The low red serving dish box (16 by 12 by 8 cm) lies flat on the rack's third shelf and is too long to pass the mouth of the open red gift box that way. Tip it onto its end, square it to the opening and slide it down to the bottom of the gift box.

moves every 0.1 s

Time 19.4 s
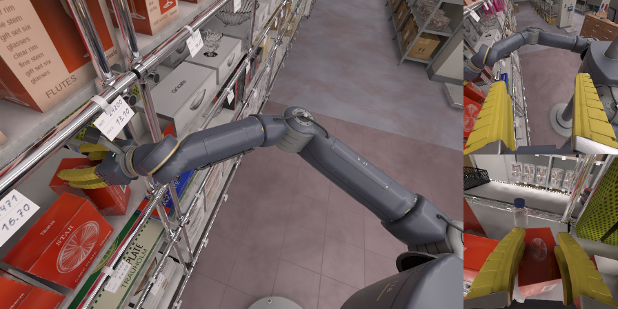C550 R416612333407532518519500598057e549606361 L492576245550540577585497447110e434634201

R484510515499518498500
R485509515500517498500
R485509514500517498500
R485507515499518499500
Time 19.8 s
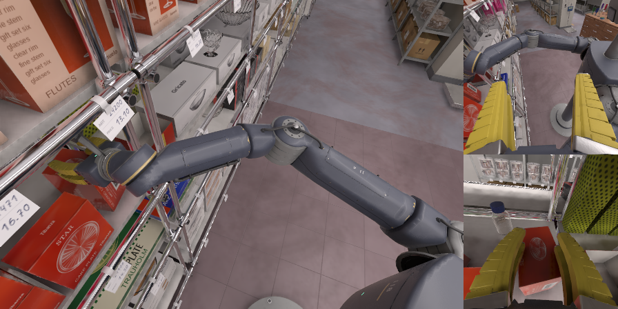C550 R411613338413533537540501592057e541605350 L492576245550540577585497447110e434634201

R486507514500518499500
R486508514501517498500
R487506513501516498525
R491500508501511499500
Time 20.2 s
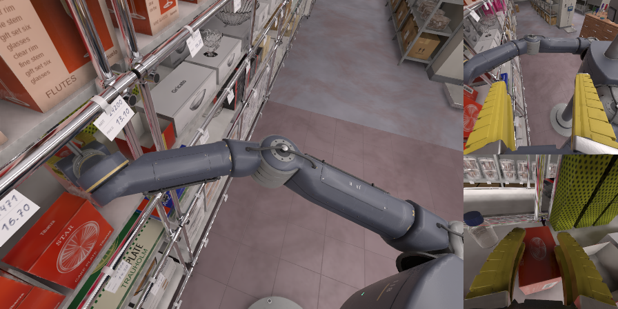C550 R405613344427534558563501578057e532605333 L492576245550540577585497447110e434634201

R497493502
R500491502
hold
hold
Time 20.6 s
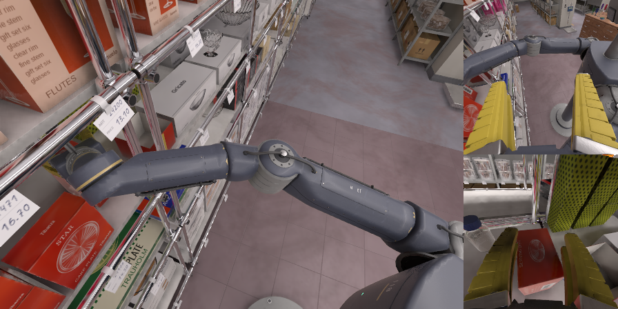C550 R405610345428534560564500577081e530604328 L492576245550540577585497447110e434634201

hold
hold
hold
hold
R507500495501496501500
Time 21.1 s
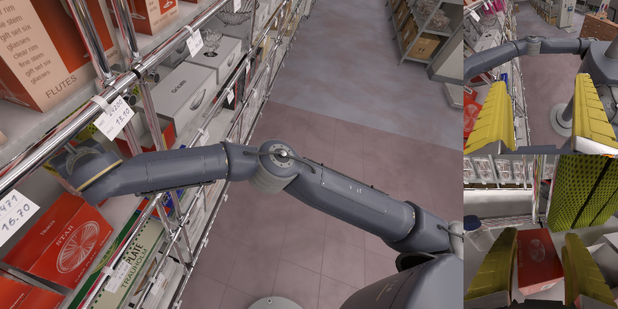C550 R405610344427534560564500577083e530604328 L492576245550540577585497447110e434634201

R515500491501492501500
R524500489502488502500
R528500484502486503513
R529508483501487503500
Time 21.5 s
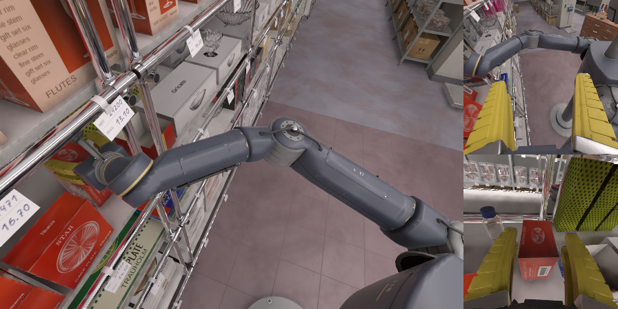C550 R414611339418530549551500586083e539604347 L492576245550540577585497447110e434634201

R525517486500490501500e522506534
R516528491500494500500e512512521
R509535495
R503531498500499499500
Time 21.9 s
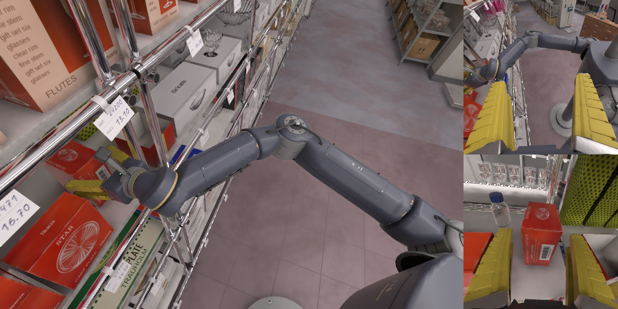C550 R422623335413529541543500590096e545609357 L492576245550540577585497447110e434634201

R500521500
R499510501
hold
hold
hold
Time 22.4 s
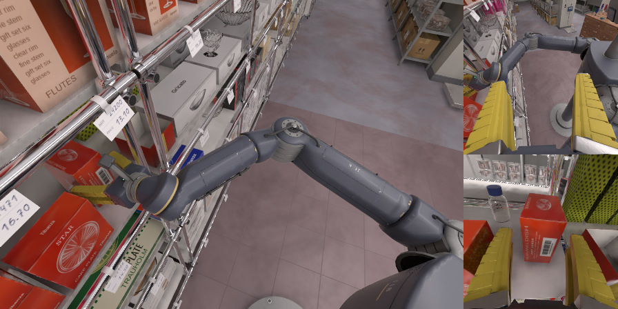C550 R421627335413529541542500591096e545613358 L492576245550540577585497447110e434634201

R497500501
R493501503
R489502505
R486501506
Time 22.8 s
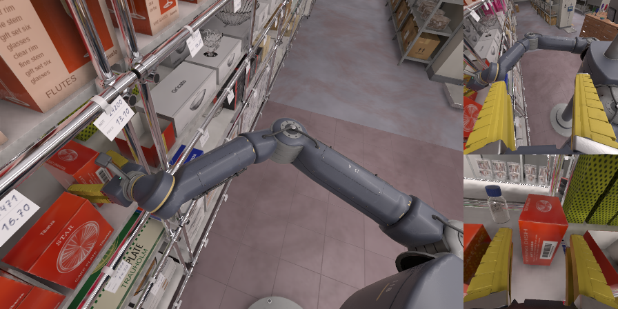C550 R419627336413529541542500591096e544613357 L492576245550540577585497447110e434634201

R485501507
R485502507
R488502506
R491501504
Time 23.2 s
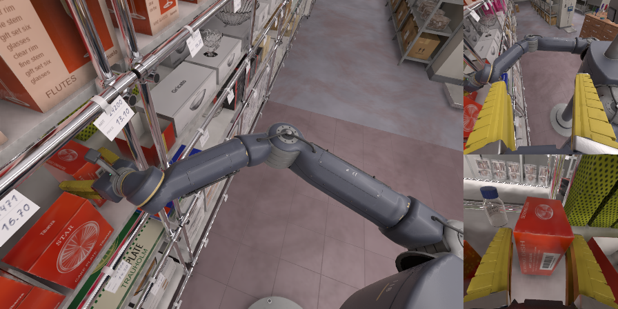C550 R412628339413529541542500591096e541614353 L492576245550540577585497447110e434634201

hold
hold
hold
R500500500500500500481
hold
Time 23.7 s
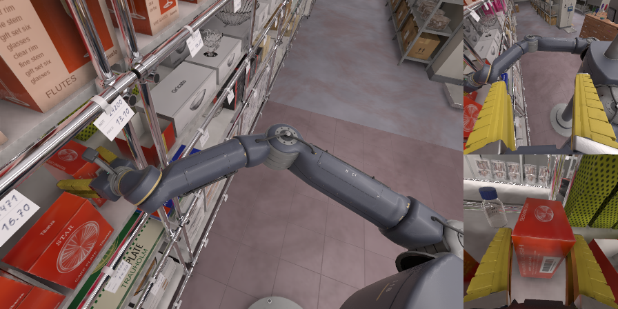C550 R411628340413529541542500591096e540614352 L492576245550540577585497447110e434634201

hold
hold
hold
hold
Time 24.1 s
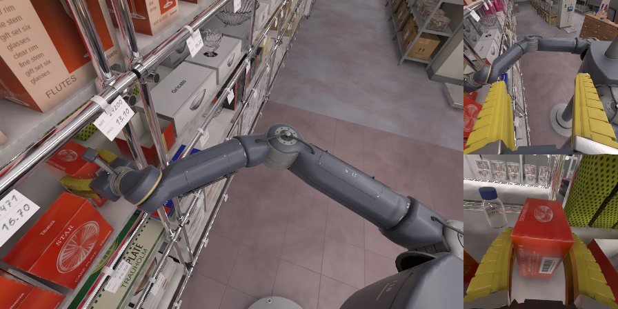C550 R411628340413529541542500591080e540614352 L492576245550540577585497447110e434634201

hold
hold
R500499500500500500492
hold
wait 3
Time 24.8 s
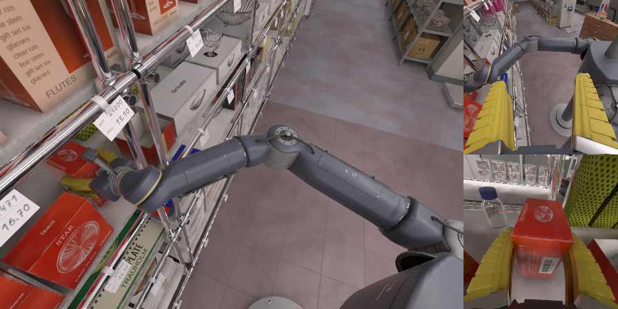C550 R411628340413529541542500591079e540614352 L492576245550540577585497447110e434634201

R500500500500500500504
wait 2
R500494500
R500488500
R501484500
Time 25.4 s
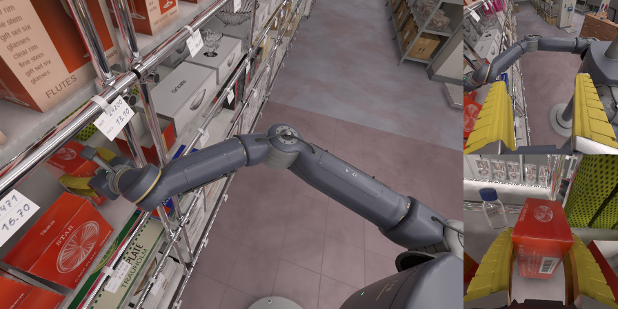C550 R411626340414530541542500591079e540613352 L492576245550540577585497447110e434634201

R501485500
R500490500500500501500
hold
hold
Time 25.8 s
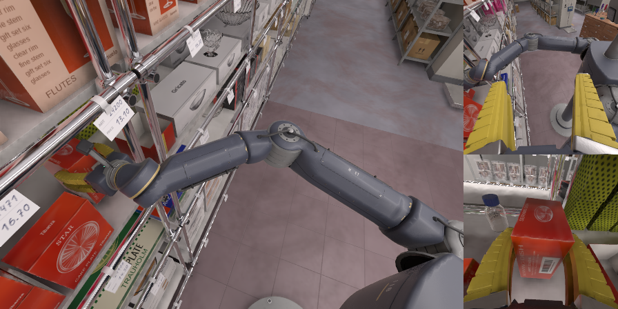C550 R411622340413530540542500591079e541611352 L492576245550540577585497447110e434634201

hold
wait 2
R506499497
R514499493501499501500
R524498488
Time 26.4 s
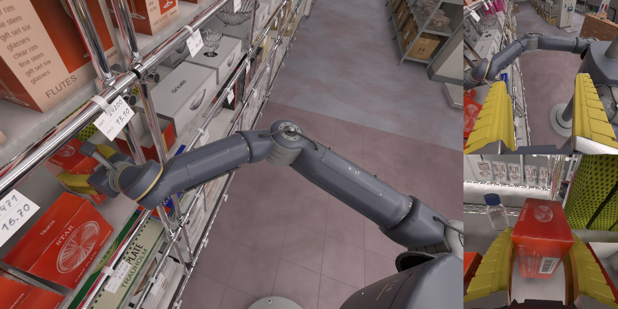C550 R414622338413529540542500591079e542611354 L492576245550540577585497447110e434634201

R530498484500499501500
R534498482500498501500
R535499481
R537498481501498501500e515492515
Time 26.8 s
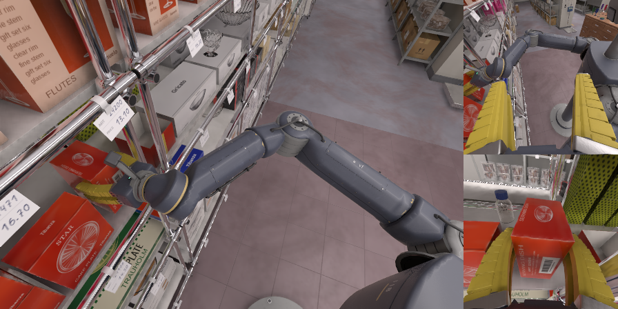C550 R426622332412528538540500592079e548610361 L492576245550540577585497447110e434634201

R540497480501497500500e516491515
R545497480500497500500e518492517
R548496481500497500500
R549495481500496500500
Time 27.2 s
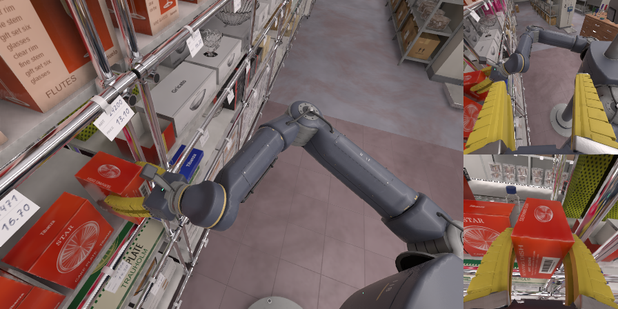C550 R447621323410528534536499593079e556606369 L492576245550540577585497447110e434634201

R550494485500496500500
R548492497500497501500
R545489511500497501500
R539487525500497500500
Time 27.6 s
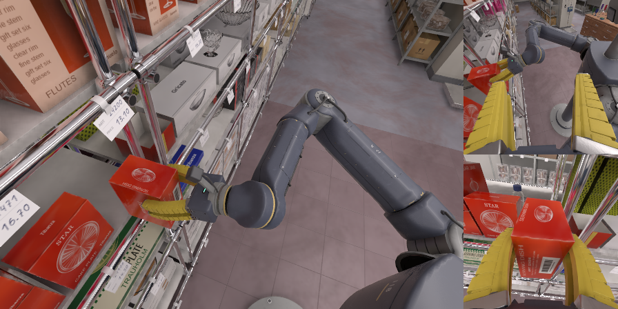C550 R468617321408528529530500595079e568601377 L492576245550540577585497447110e434634201

R533486536500498500500
R526486544
R521486548500499501500
R519486549
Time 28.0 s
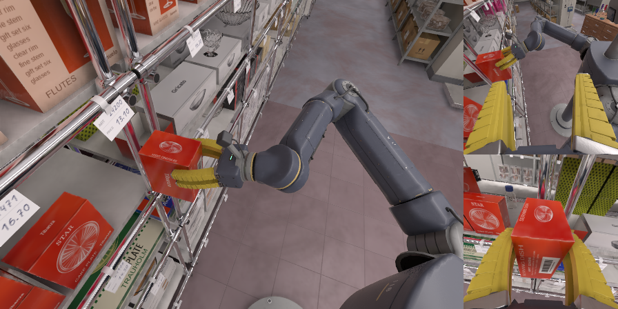C550 R480612339408528527528500596079e589602390 L492576245550540577585497447110e434634201

R519486550
R517485549501500501500e545510516
R514485550501500502500
R507485550502500505500
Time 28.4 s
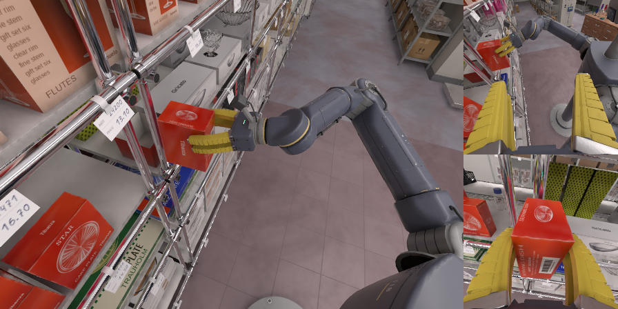C550 R487606361407527526527500596079e609605397 L492576245550540577585497447110e434634201

R498484549503501508500
R484488541503501509500
R470491531503501509500
R459495520502501509500
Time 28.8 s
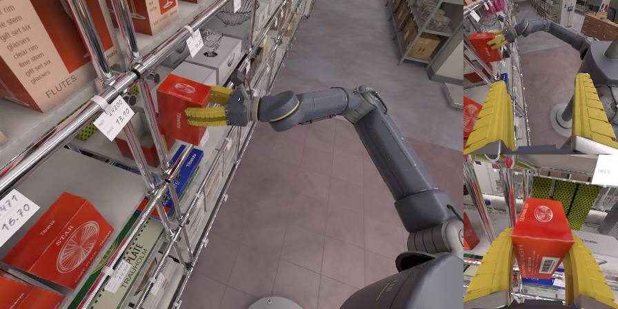C550 R480600379405515527528499596079e612613399 L492576245550540577585497447110e434634201

R455498513502502508500
R457500509502502505500
R461500507501502503500
R464500506500503501500
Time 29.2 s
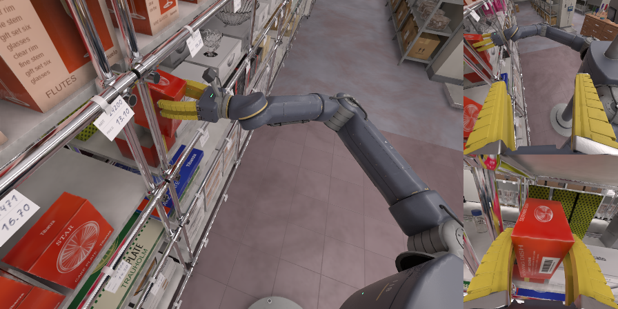C550 R464600384405508530530499595079e596618396 L492576245550540577585497447110e434634201

R467501506500503501500
R474500504500502501500
R483500502
R492499500
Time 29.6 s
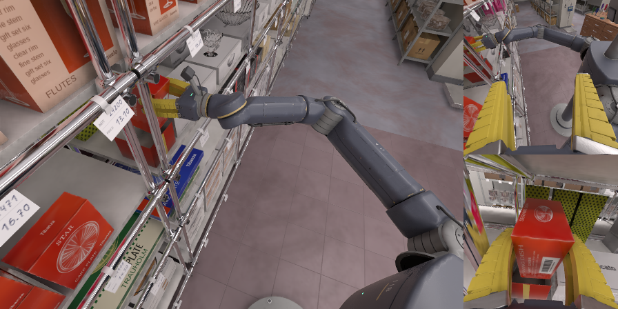C550 R451601387406507533533499594079e586618392 L492576245550540577585497447110e434634201

hold
hold
hold
R501502499
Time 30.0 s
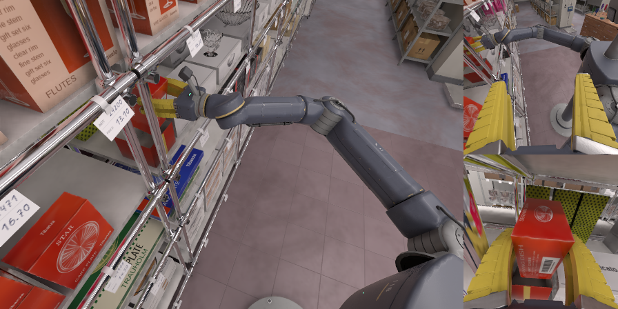C550 R450601387406507533533499594079e586618391 L492576245550540577585497447110e434634201

R502506499
R503510499
R503512499501500500500
R501514499500500498500
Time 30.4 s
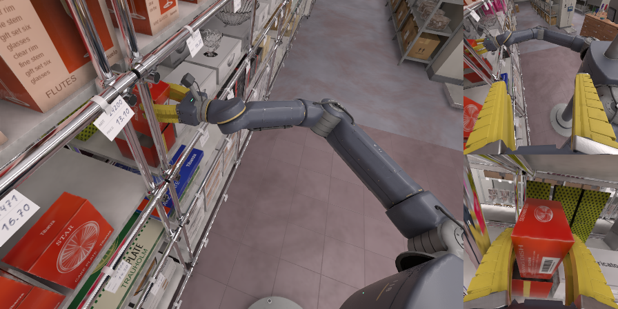C550 R451606386406508533533499594079e587621392 L492576245550540577585497447110e434634201

R498514500498500496500
R494514501497500493500
R492514502497500491500
R491517503497500491500
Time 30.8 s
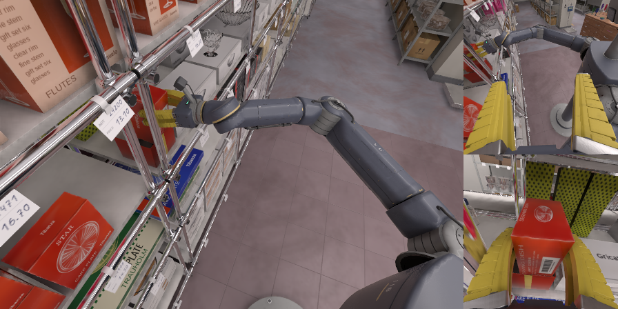C550 R448612387408520532533499594079e585618391 L492576245550540577585497447110e434634201

R492520504497500492500
R494524502498500495500
R497524500
R500522500
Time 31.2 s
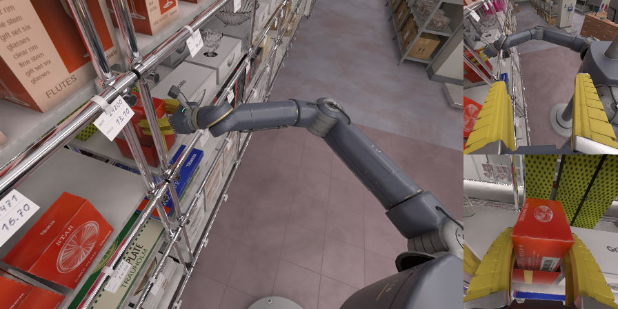C550 R446623388409527532533499594079e582619390 L492576245550540577585497447110e434634201

R501516501500500500500
R500510500
R500507499
hold
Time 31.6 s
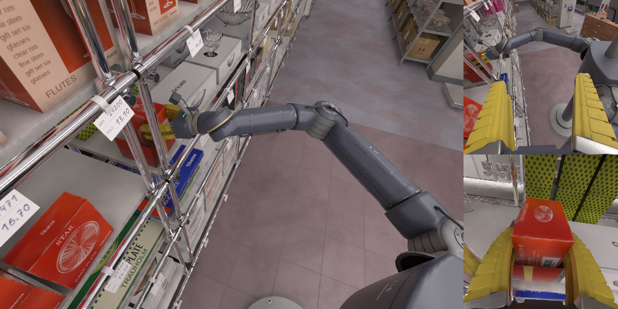C550 R446627388409527532533499594079e583622390 L492576245550540577585497447110e434634201

hold
R500502500
hold
R500502500501500500512
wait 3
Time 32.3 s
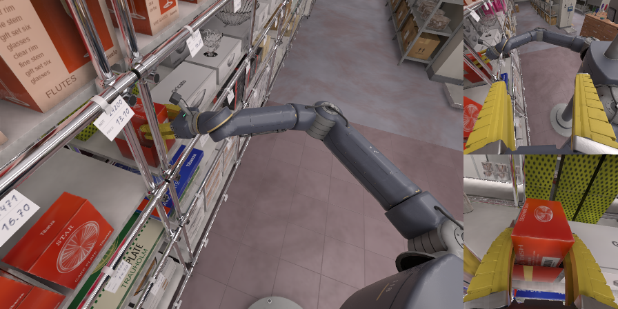C550 R446627388409528532533500594081e583622390 L492576245550540577585497447110e434634201

hold
R500501500
hold
hold
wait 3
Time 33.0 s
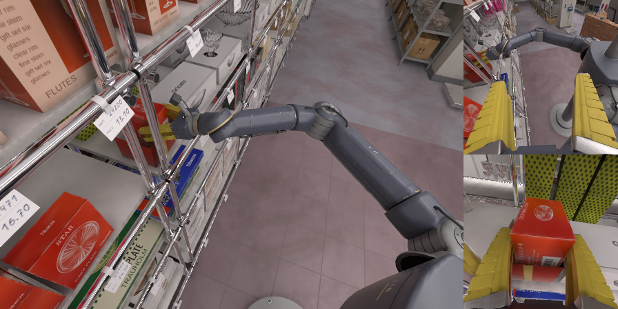C550 R446628388409527532533499594094e583623390 L492576245550540577585497447110e434634201

R504498499
R509496498499498499500
R516494495499496499500
R524492494499496498500
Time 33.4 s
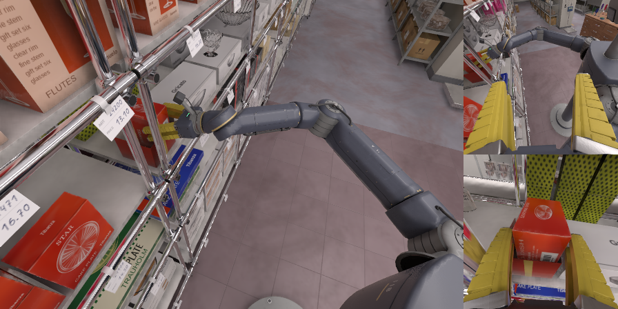C550 R450626387409528529530499595094e587621392 L492576245550540577585497447110e434634201

R532491495498496497500e530491511
R540490496498496496500e536487511
R546492497498496493500
R550492496498496491516
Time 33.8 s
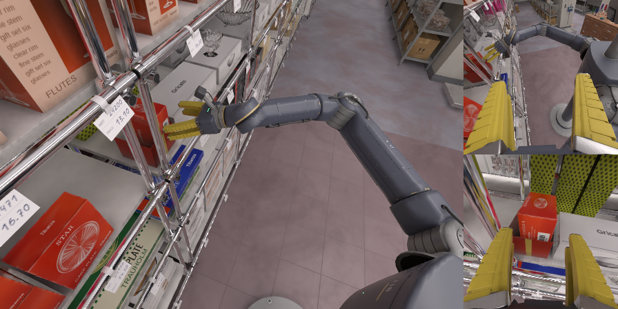C550 R467622385409534524525500597094e602615397 L492576245550540577585497447110e434634201

R550491494497495488500
R547492494496494486500
R535494494497495488500
R522496496498497492500
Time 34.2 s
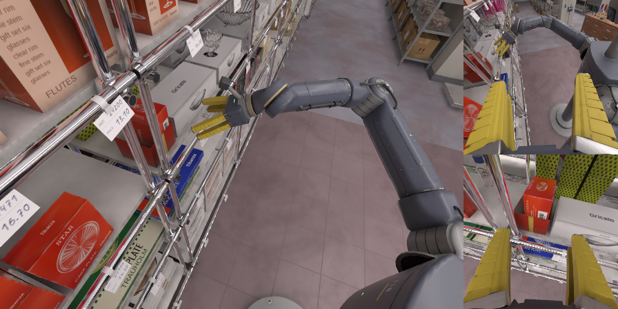C550 R486619383415550516518500598106e618603398 L492576245550540577585497447110e434634201

R510499498499498496500
R503499499
hold
R500500500
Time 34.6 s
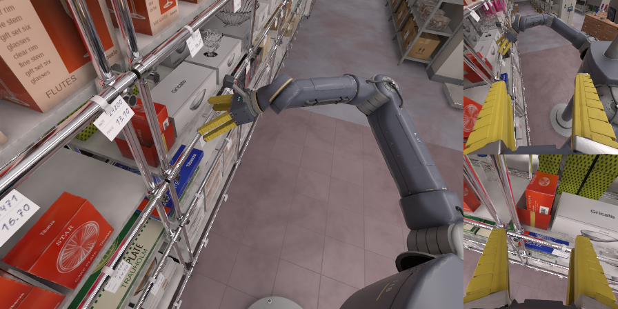C550 R489618382416553514516500599110e620602398 L492576245550540577585497447110e434634201

hold
hold
hold
hold
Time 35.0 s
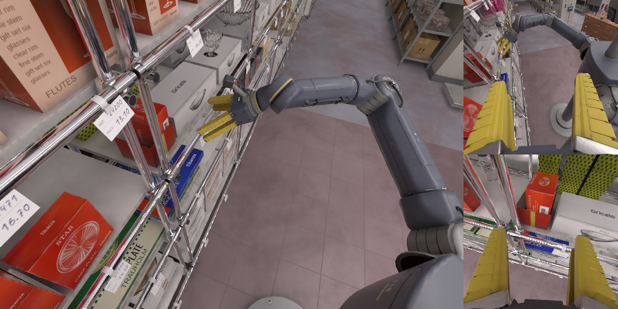C550 R489618382416553514516500599110e620602398 L492576245550540577585497447110e434634201

hold
hold
hold
hold
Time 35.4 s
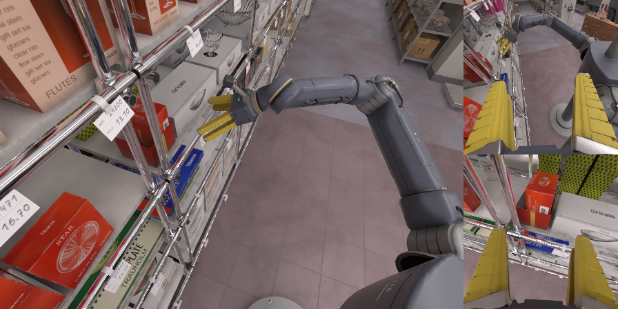C550 R489618382416553514516500599110e620602398 L492576245550540577585497447110e434634201

done
